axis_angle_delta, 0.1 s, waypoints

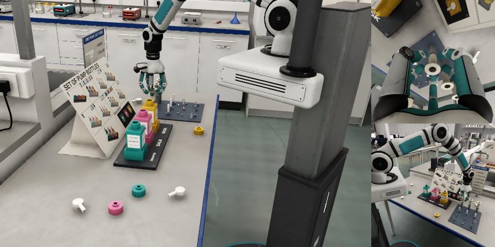R 674 -55 114, -1 0 -100, 57 -82 0, 44, tips 0 -30 147, 28 -9 147, 17 24 147, -18 24 147, -28 -9 147. Base. Camera -357 1007 633, 56 -71 -42, -77 -63 4

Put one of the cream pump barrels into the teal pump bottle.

position: 0.0 0.0 -0.1; rotation: 0.38 -0.84 0.39 0.9; gripper: 1.4; thumb: 0.0 1.7 0.0; index: -1.5 0.5 0.0; middle: -0.9 -1.3 0.0; ring: 0.9 -1.2 0.0; little: 1.5 0.5 0.0
base: 0.1 0.0 0.0
